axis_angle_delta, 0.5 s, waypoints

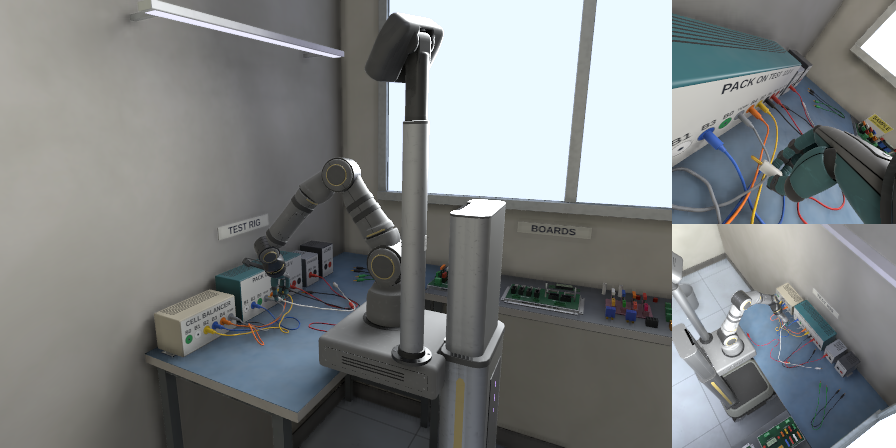R 459 -22 95, 14 5 -99, 4 -100 -5, 7, tips 12 28 104, 19 47 105, 3 47 105. Base. Camera -375 999 625, 50 -84 -22, -86 -51 -2

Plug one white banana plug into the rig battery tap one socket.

position: 4.5 3.5 -4.2; rotation: 0.06 -0.14 -0.99 3.8; gripper: 0.0; thumb: 0.2 1.8 -0.7; index: -0.2 -1.1 -0.5; middle: 0.1 -0.6 -0.3
base: 0.0 0.0 0.0
